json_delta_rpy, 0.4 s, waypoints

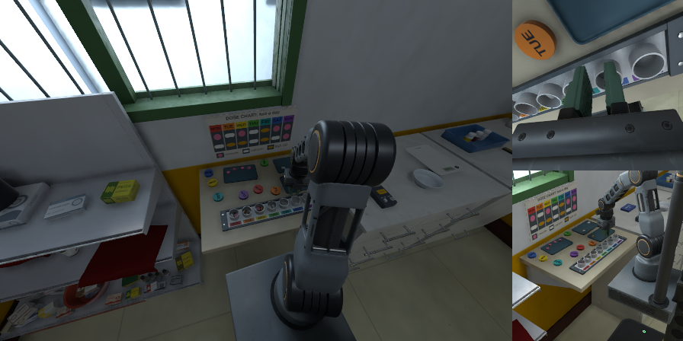R 394 -148 63, 0 0 -100, -32 -95 0, 18. Base. Camera 17 142 649, 66 -21 -72, -30 -95 0

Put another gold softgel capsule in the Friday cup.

{"arm": {"position": {"x": 49.0, "y": -115.3, "z": -11.0}, "rotation": {"roll": -0.3, "pitch": 0.2, "yaw": -23.4}}}
